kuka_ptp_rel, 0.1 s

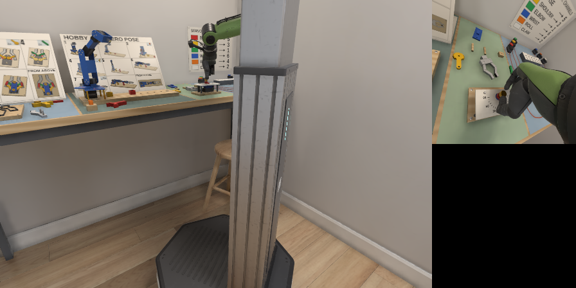R joints -35 45 117 -75 93, 270 -423 864, -2 2 -100, 44 -90 -2, 9, tips 18 30 107, 18 64 108, 7 44 74, -10 40 66. Torso joints 825. Base. Camera -233 625 990, 37 -85 -37, -92 -40 0

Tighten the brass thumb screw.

PTP_REL {A1 -3.92, A2 4.92, A3 -1.20, A4 10.10, A5 -3.72}
GRIP(9.6)
